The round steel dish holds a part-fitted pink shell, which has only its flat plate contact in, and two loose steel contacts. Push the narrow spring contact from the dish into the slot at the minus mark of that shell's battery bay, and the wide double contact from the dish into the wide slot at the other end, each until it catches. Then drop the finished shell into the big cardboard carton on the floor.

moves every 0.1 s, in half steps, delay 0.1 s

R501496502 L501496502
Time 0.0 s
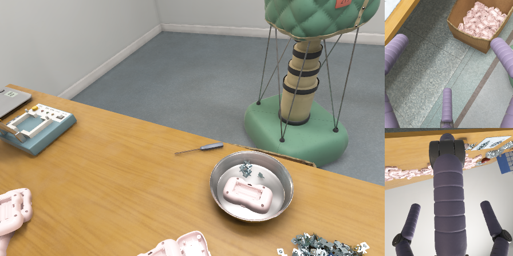C543 R486533452514563424595513528102e529426485 L675540371426561471455488589102e712448456

R501500502 L501500502
R501510502e500514500 L501510504e499516498
R501526504e500528500 L501526504e501530497
R503540503e500544500 L501542504e501546497
R503554503e496552500 L501554502e502556495
R501558502e496558500 L501560502e500560496
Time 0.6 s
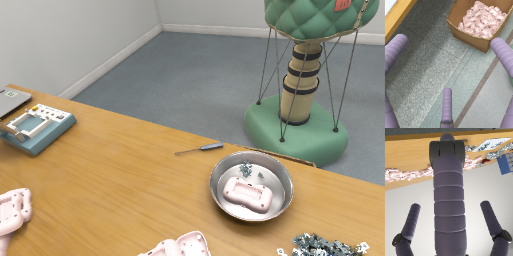C543 R486538452514563424595513528102e528429485 L675544371427562472455487589102e712452456

R501556502e496556500 L501556502e501558497
R501550502e500554500 L503550501e500556500
R501550504e500554500 L503550503e500556500
R501548504e500552500 L501548504e500554500
R501550504e500554500 L501550504e501554497
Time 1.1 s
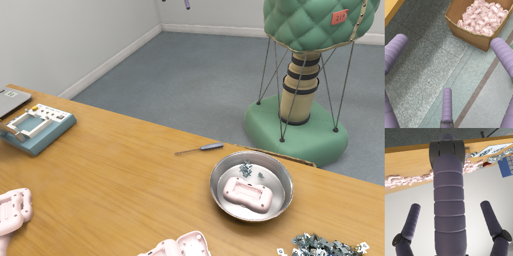C543 R486550452514563424595513528102e528441485 L675557371426562472455487589102e712464456

R501550502e500552500 L501548502e501554497
R501552502e500554500 L501552502e501556497
R501550502e502554499 L501550502e500556500
R501550502e502556499 L501552502e500558500
R501550502e504554499 L501550502e500556500
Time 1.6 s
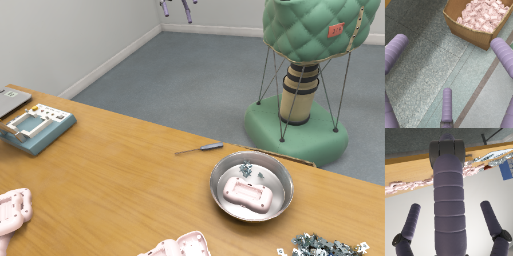C543 R486562452514563424595513528102e527453485 L675568371426562472455487589102e712475456

R501544502e506552500 L501544502e499554503
R503532503e508540499 L501532502e499542503
R501516504
hold
R501498502
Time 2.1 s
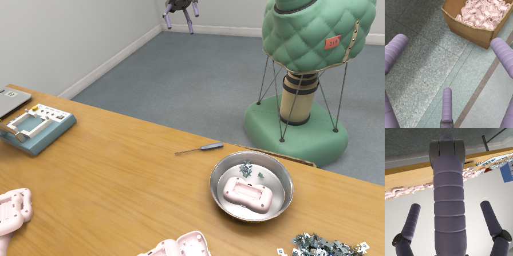C543 R486571452514563424595513528102e529463485 L675577371426562472455487589102e712485456

hold
hold
hold
R504498488501498502479 L501498504
R508498471503496503500
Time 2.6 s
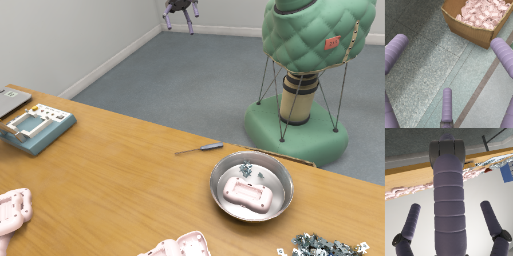C543 R486571452514563424595513528102e529463485 L675577371426562472455487589102e712485456

R513498448507494506500
R517500430510492509500
R521500407511488513500
R525500390512486515500
R527500379514486514500
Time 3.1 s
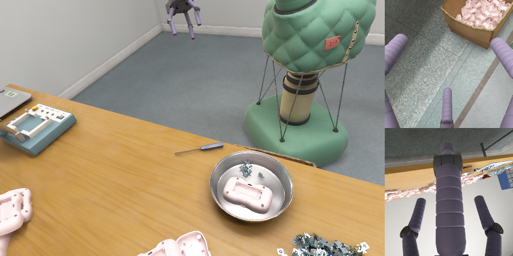C543 R489571440515568428593516534080e532461481 L675577371427562471455487588102e712485456

R529500376514486514500
R529498376514486516500
R529500376514486516500
R529500376514486516500
R527500377514486516500
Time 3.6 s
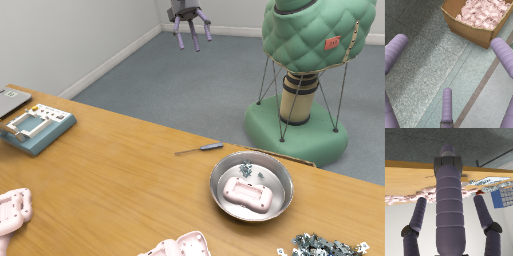C543 R495572413515577438586521546081e536459476 L675577371427562472455487589102e712485456

R527498377513486517500
R526498375512486515500
R528498374514484514500
R528500374514484514500
R528500374514484516500
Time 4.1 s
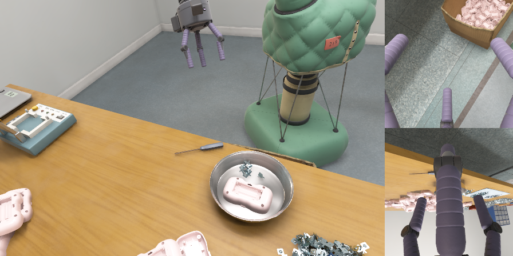C543 R500573386512585448578524558081e534461466 L675577371427562471455488588102e712485456

R528500374513486517500
R526498375513486517500
R526498375512486515500
R526498375514486514500
R529500376514486516500
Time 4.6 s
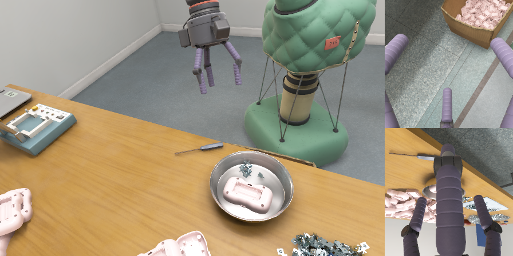C543 R506574359508591459568525569081e531468449 L675577371427562471455488588102e712485457

R529502376514486516500
R529506378513484517500
R528512385512484515500
R528520391512486515500
R527530400512486515500
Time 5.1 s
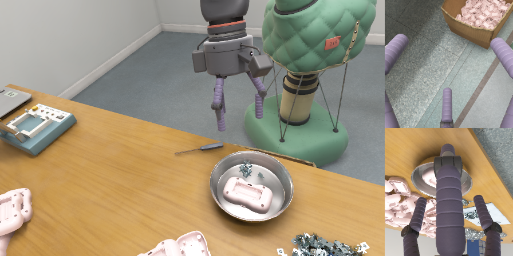C543 R512575332501596470557524579081e534483427 L675577371427562471455488588102e712485457

R527538407512486515500
R523540423511488513500
R519534442509490512500
R513518467
R508506486
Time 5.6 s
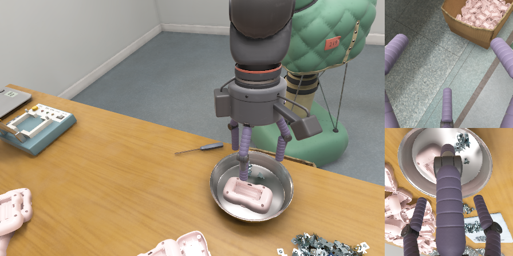C543 R517583312495598480547520586081e542507408 L675578371427562471455487588102e712485457

hold
hold
R501498504500500500500
hold
hold
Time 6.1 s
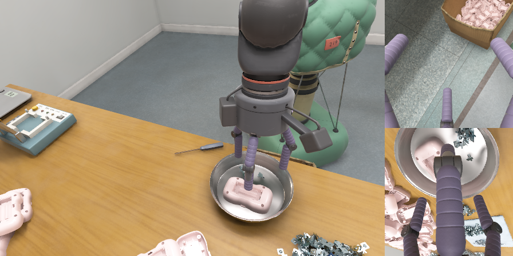C543 R517585310493598480545521587081e544511406 L675577371427562472455487589102e712485457

R496510501
R490526497501500502500
R488540496
R485542495503502503500
R489534498
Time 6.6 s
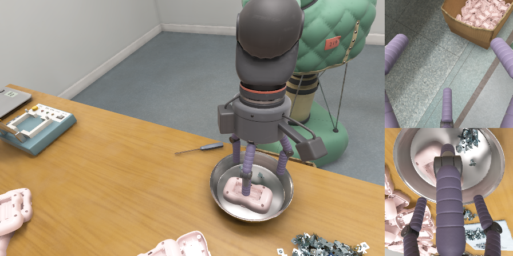C543 R516589309493598481545520587081e544516405 L675577371427562472455487589102e712485457

R491528499
R496522501
R499518503
R501510504
hold
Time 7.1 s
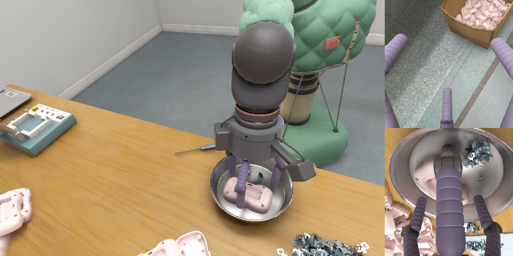C543 R514596308492598482546519587081e545526403 L675577371427562472455487589102e712485457

hold
R504496505498500501484
hold
hold
R501494504500500500500
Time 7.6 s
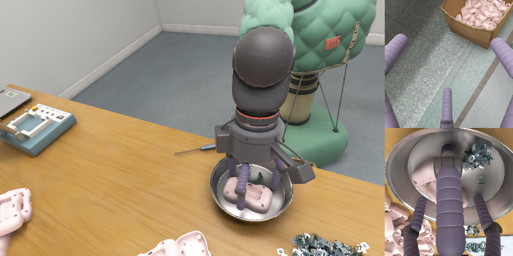C543 R514597308492598482546520587080e544525403 L675577371426562472455487589102e712485457

hold
hold
hold
R502496506500500500496
hold
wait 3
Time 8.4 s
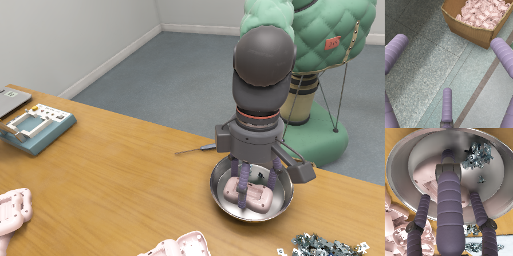C543 R514597308492598482546520587068e545526403 L675577371427562472455487589102e712485457

hold
R503472507
R503448514
R496426525
R485428540
R460448564
R434468586500500500500
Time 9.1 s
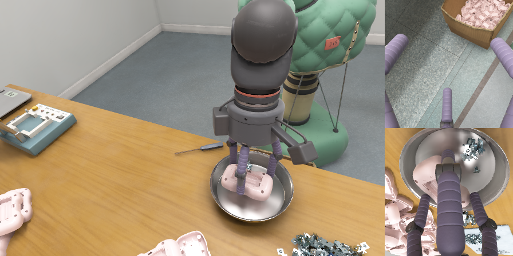C543 R513588311491598482546520587068e543514406 L675577371426561472455487589102e712485457

R419484603
R413492609
R413500609
R412508607
R411516604
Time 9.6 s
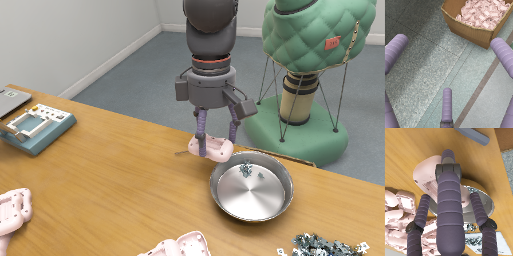C543 R497584331491598481546520587068e532495420 L675577371426561472455487589102e712485457

R412522601
R419526592
R429528580
R445530559
R458534541
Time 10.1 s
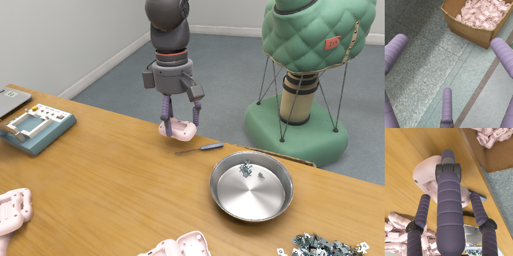C543 R479590352492598482546520587068e523491431 L675577371426562472455487589102e712485457

R469536526
R475536518
R485524510
R492512507
hold
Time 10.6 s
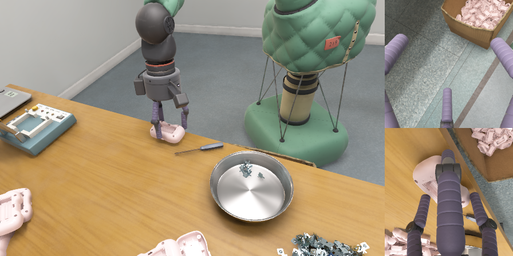C543 R471598358492598482546520587068e519495432 L675577371427562472455487589102e712485457

hold
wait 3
R503492503
R503490503
hold
hold
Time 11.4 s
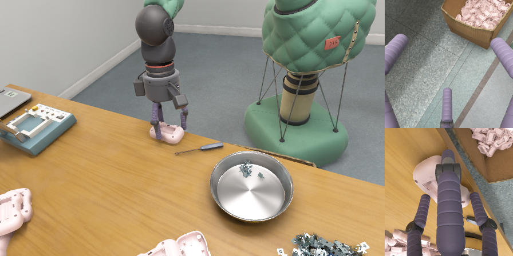C543 R471598358491598482546520587068e519494433 L675577371427562472455487589102e712485457

hold
R501500502
R500506500
R499510498
R499510498500500500514
R499504498500500500512
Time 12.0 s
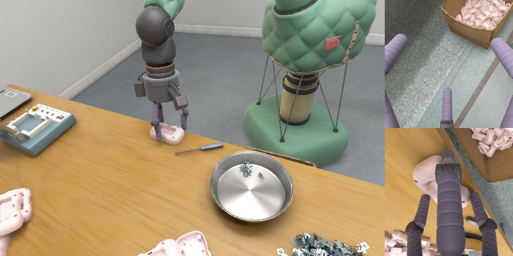C543 R471599358491598482546520587068e518495432 L675577371427562472455487589102e712485457

hold
R501496502
hold
hold
hold
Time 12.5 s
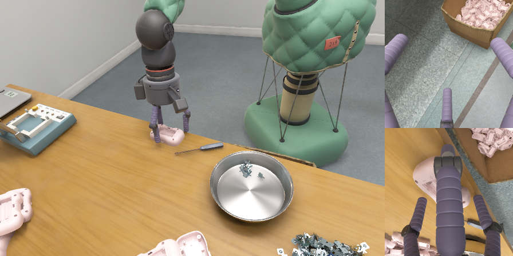C543 R471600357492598482546520587080e518496432 L675577371427562472455487589102e712485457

hold
R501472502
R503448501499500498460
R514432491497504493460
R528438479497508482460
R545454462498516471460
R557470451499518462460
